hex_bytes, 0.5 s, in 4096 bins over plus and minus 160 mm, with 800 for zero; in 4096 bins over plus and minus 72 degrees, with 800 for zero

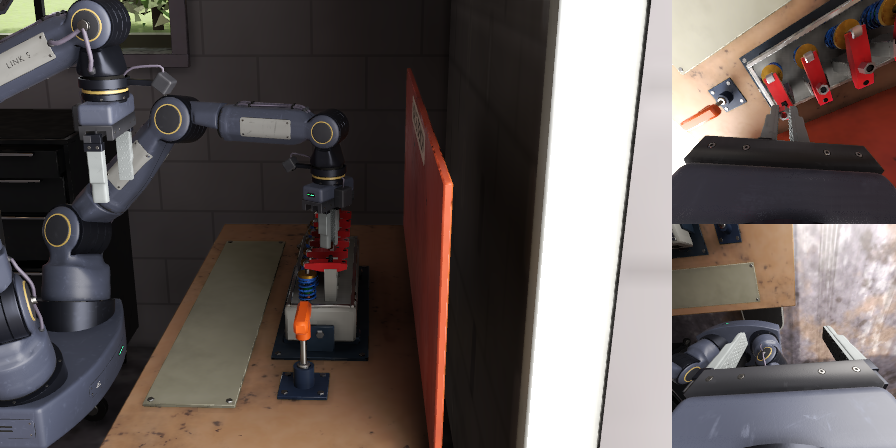R -322 301 1104, 0 100 0, -4 0 -100, 110. L -17 524 1477, 0 100 0, 57 0 82, 14. Base. Camera 738, 0 32 95, 100 1 0

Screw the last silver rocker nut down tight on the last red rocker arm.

8008008008008008000007E67FA830800806742FFF800800800
